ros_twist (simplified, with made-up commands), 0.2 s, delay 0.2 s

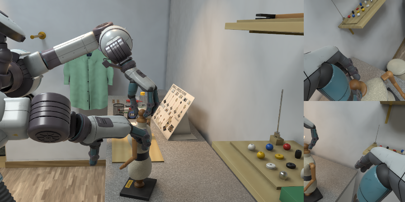R 680 -447 324, 9 52 -85, 88 35 31, 119, tips 21 -14 152, 30 130 154, 6 130 155. L 712 -111 340, 1 2 -100, -96 29 0, 23, tips 22 -36 153, 34 -78 155, 9 -80 155. Base. Camera 804 -1164 660, -5 97 -25, 100 7 5

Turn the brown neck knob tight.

right_twist: {linear: {x: 0.000, y: 0.000, z: 0.000}, angular: {x: 0.00, y: 0.00, z: 0.00}}
right_gripper: {position: 0.119}
right_thumb: {thumb_x: 0.000, thumb_y: 0.000, thumb_z: 0.000}
right_index: {index_x: 0.000, index_y: 0.000, index_z: 0.000}
right_middle: {middle_x: 0.000, middle_y: 0.000, middle_z: 0.000}
left_twist: {linear: {x: 0.001, y: -0.001, z: 0.002}, angular: {x: -0.01, y: 0.00, z: -1.41}}
left_gripper: {position: 0.008}
left_thumb: {thumb_x: 0.000, thumb_y: 0.000, thumb_z: 0.000}
left_index: {index_x: 0.000, index_y: 0.000, index_z: 0.000}
left_middle: {middle_x: 0.000, middle_y: 0.000, middle_z: 0.000}
cmd_vel: {linear: {x: 0.000, y: 0.000}, angular: {z: 0.00}}
